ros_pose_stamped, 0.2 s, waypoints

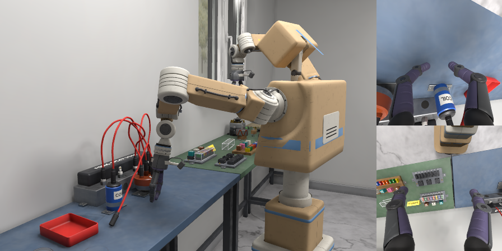R 375 -165 341, 0 0 -100, 0 100 0, 126, tips 0 -74 146, 0 74 147. L 318 475 51, 2 25 -97, -49 85 21, 37, tips 0 27 146, 0 -27 147. Base. Camera -464 1259 465, 62 -77 -15, -78 -63 0
right_pose: {position: {x: 0.3748, y: -0.1646, z: 0.3412}, orientation: {x: 0.000, y: -1.000, z: 0.000, w: 0.001}}
right_gripper: {position: 0.1261}
right_thumb: {thumb_x: 0.0000, thumb_y: -0.0744, thumb_z: 0.1461}
right_index: {index_x: 0.0000, index_y: 0.0737, index_z: 0.1467}
left_pose: {position: {x: 0.3185, y: 0.4751, z: 0.0514}, orientation: {x: -0.247, y: 0.960, z: 0.122, w: 0.041}}
left_gripper: {position: 0.0374}
left_thumb: {thumb_x: 0.0000, thumb_y: 0.0272, thumb_z: 0.1456}
left_index: {index_x: 0.0000, index_y: -0.0268, index_z: 0.1468}
base: {forward: 0.0000, left: 0.0000, turn_left: 0.000}

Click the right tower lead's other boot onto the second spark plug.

right_pose: {position: {x: 0.3747, y: -0.1651, z: 0.3412}, orientation: {x: 0.001, y: -1.000, z: 0.000, w: 0.000}}
left_pose: {position: {x: 0.3074, y: 0.5409, z: 0.0491}, orientation: {x: -0.037, y: 0.980, z: 0.197, w: -0.002}}
left_gripper: {position: 0.0382}
left_thumb: {thumb_x: 0.0000, thumb_y: 0.0279, thumb_z: 0.1460}
left_index: {index_x: 0.0000, index_y: -0.0267, index_z: 0.1469}
